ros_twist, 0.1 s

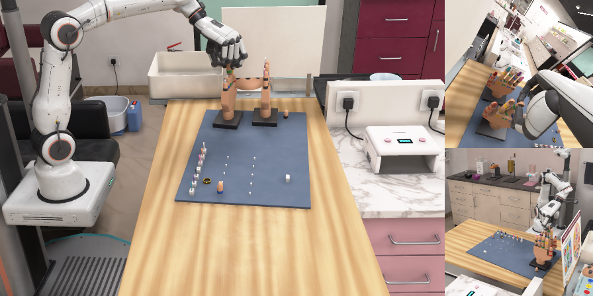R 600 293 205, 9 -6 -99, 94 -31 11, 2, tips 24 50 151, 27 83 158, 9 64 89, -14 60 80, -31 59 73. Base. Camera 714 -1308 823, -8 86 -50, 100 8 -2

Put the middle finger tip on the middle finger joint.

twist: {linear: {x: 0.002, y: 0.001, z: 0.044}, angular: {x: 0.00, y: 0.00, z: 0.00}}
gripper: {position: 0.000}
thumb: {thumb_x: 0.000, thumb_y: 0.000, thumb_z: 0.000}
index: {index_x: 0.000, index_y: 0.000, index_z: 0.000}
middle: {middle_x: 0.000, middle_y: 0.000, middle_z: 0.000}
ring: {ring_x: 0.000, ring_y: 0.000, ring_z: 0.000}
little: {little_x: 0.000, little_y: 0.000, little_z: 0.000}
cmd_vel: {linear: {x: 0.000, y: 0.000}, angular: {z: 0.00}}
